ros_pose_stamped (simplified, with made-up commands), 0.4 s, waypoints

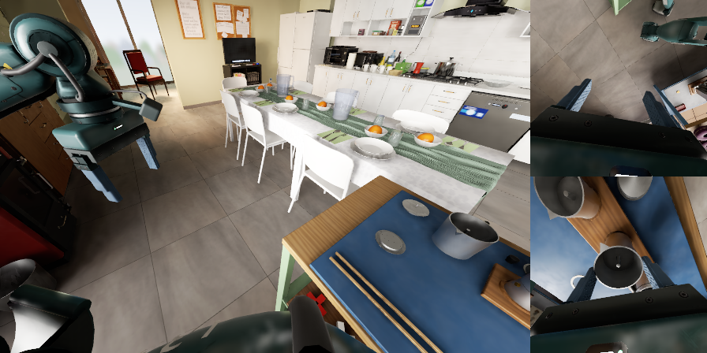R 271 -634 979, 1 0 -100, 37 -93 0, 78. L 334 321 1092, 0 0 -100, -100 2 0, 92. Base. Head 11 39. Camera 113 17 1312, 77 15 -62, 19 -98 0
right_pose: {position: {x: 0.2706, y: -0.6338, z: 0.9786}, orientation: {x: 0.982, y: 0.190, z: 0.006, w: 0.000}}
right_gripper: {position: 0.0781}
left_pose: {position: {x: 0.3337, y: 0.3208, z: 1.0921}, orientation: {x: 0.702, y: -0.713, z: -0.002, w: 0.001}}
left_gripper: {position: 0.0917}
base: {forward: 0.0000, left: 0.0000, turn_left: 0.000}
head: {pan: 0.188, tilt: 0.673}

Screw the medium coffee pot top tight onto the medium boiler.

right_pose: {position: {x: 0.2710, y: -0.6349, z: 0.9743}, orientation: {x: 0.958, y: -0.287, z: 0.001, w: -0.003}}
right_gripper: {position: 0.0682}
left_pose: {position: {x: 0.3340, y: 0.3199, z: 1.0918}, orientation: {x: 0.702, y: -0.713, z: -0.003, w: 0.001}}
base: {forward: 0.0002, left: 0.0000, turn_left: 0.000}
